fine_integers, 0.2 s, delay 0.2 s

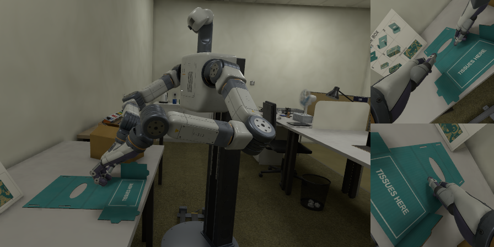R 491 178 10, -23 -2 -97, 97 4 -23, 0, tips 64 96 80, 23 80 105, 5 84 111, -13 78 106, -31 68 91. L 518 414 91, 0 0 -100, -82 57 0, 0, tips 64 -96 79, 23 -80 104, 5 -84 111, -13 -79 106, -32 -68 91. Base. Camera 612 1052 394, -41 -89 -18, -91 41 5
49093,17831,988,-20599,-21422,2598,0,6440,9586,8017,2325,8020,10458,477,8406,11122,-1338,7816,10607,-3138,6832,9126,51839,41396,9142,-14569,27776,33,0,6396,-9579,7943,2326,-8046,10443,482,-8432,11106,-1333,-7879,10585,-3163,-6848,9091,0,0,0

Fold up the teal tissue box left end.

49049,17813,225,-20407,-21311,2855,0,6439,9586,8018,2257,8049,10473,580,9364,11523,-1335,7806,10602,-3140,6823,9122,53219,43587,6249,-16408,25261,1593,0,6446,-9625,7862,2327,-8051,10437,479,-8491,11176,-1331,-7881,10580,-3141,-6888,9144,-3,4,-3
